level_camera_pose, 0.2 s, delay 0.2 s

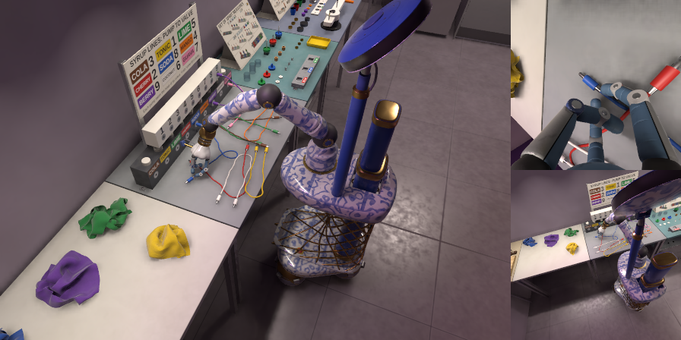R -300 1286 1153, -36 84 -40, 57 54 63, 26, tips 0 28 102, 15 9 147, -15 8 146. Base. Camera 2169, -1 74 67, 100 1 0
R425821538464584460557554563026t500500500i500500500m500500500 B500500500

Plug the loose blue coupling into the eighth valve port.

R423825537464584461557554562025
